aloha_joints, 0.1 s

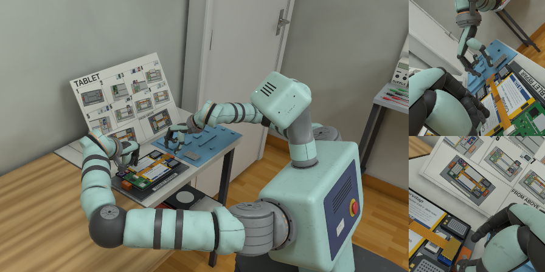R joints 88 52 -51 114 79 -101 115, 609 -65 47, 8 26 -96, 100 -8 6, 17, tips 13 19 104, 13 60 105, 6 37 62. L joints 92 65 -60 87 -66 66 107, 614 110 72, 3 -32 -95, -8 94 -32, 0, tips 18 -37 67, 15 -39 104, 5 -37 62. Torso joints 81. Base. Camera -104 866 814, 46 -73 -52, -81 -58 10
[1.613, 1.143, -1.039, 1.511, -1.158, 1.160, 1.863, 0.00, 0.018, -0.037, 0.067, 0.015, -0.039, 0.104, 0.005, -0.037, 0.062, 1.533, 0.915, -0.887, 1.984, 1.372, -1.758, 2.003, 0.21, 0.013, 0.019, 0.104, 0.013, 0.060, 0.105, 0.006, 0.037, 0.062, 0.081, 0.000, 0.000, 0.000]

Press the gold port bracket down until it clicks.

[1.614, 1.143, -1.039, 1.512, -1.158, 1.159, 1.863, 0.00, 0.018, -0.037, 0.067, 0.015, -0.040, 0.105, 0.005, -0.036, 0.062, 1.535, 0.919, -0.886, 1.987, 1.378, -1.761, 2.005, 0.24, 0.013, 0.016, 0.104, 0.013, 0.062, 0.105, 0.006, 0.037, 0.062, 0.082, 0.000, 0.000, 0.000]
